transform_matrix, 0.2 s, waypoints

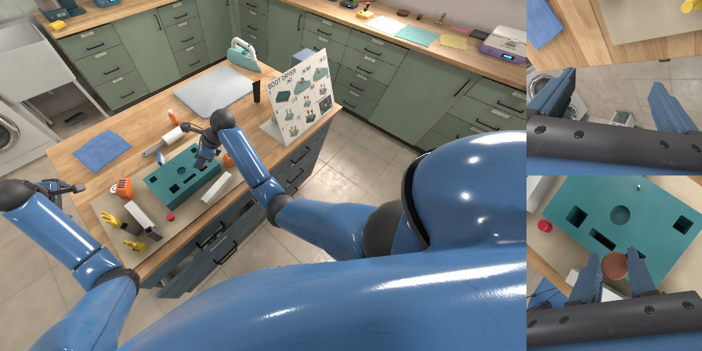R 594 44 1033, 16 53 -83, 95 -30 -1, 34. L 587 489 1035, 44 23 -87, -90 15 -41, 94. Base. Camera 94 -25 1640, 49 -19 -85, -36 -93 0
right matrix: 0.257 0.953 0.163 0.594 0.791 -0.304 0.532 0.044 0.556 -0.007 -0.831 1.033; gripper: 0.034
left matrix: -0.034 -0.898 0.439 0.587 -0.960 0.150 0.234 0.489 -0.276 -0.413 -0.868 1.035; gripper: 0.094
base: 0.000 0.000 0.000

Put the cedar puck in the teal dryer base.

right matrix: 0.219 0.964 0.152 0.617 0.798 -0.267 0.541 0.091 0.562 0.003 -0.827 1.027; gripper: 0.000
left matrix: -0.034 -0.898 0.439 0.587 -0.961 0.150 0.233 0.489 -0.276 -0.414 -0.868 1.035
